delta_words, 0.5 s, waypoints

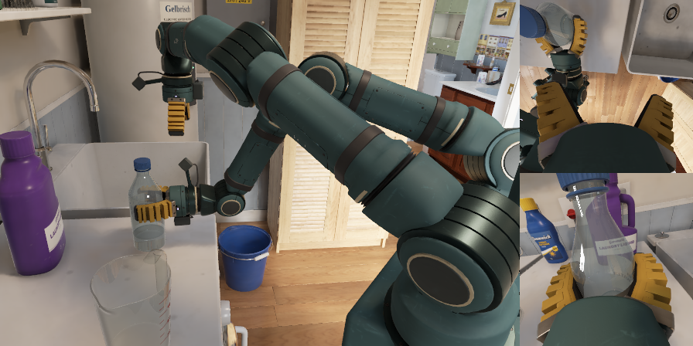R -249 410 750, -98 1 -20, -20 1 98, 62. L -179 269 870, 0 100 0, -7 0 100, 87. Camera 1388, 1 40 92, 100 -3 0

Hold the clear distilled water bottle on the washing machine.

R right 16 up 1 away 33 tipright 1 close 22 L right 0 cw 11 open 1
